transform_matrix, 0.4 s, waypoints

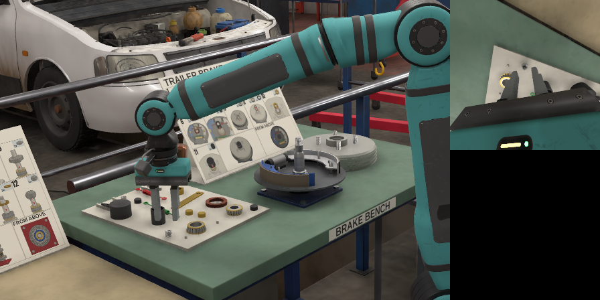R 596 254 859, 0 0 -100, 92 38 0, 28. Camera -313 1446 1466, 51 -81 -30, -85 -52 -5
matrix: -0.384 0.923 -0.005 0.596 0.923 0.384 0.003 0.254 0.005 -0.003 -1.000 0.859; gripper: 0.028

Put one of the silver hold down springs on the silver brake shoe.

matrix: -0.384 0.923 -0.003 0.595 0.923 0.384 0.003 0.255 0.004 -0.002 -1.000 0.823
